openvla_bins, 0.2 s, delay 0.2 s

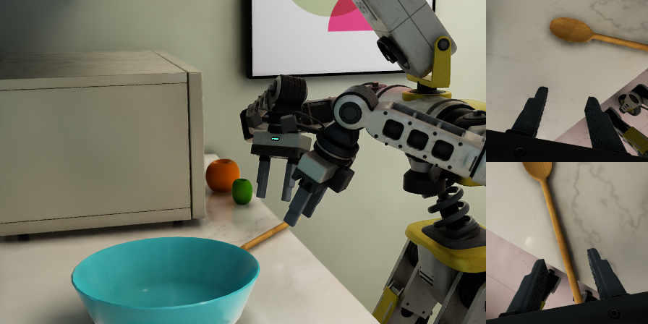R 61 63 1398, -15 98 -8, -81 -8 58, 49. L 95 86 1173, -37 81 45, 55 -20 81, 46. Camera 465, -1 -97 -23

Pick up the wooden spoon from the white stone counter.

125 143 123 128 124 128 106 128 129 127 128 101 120 106
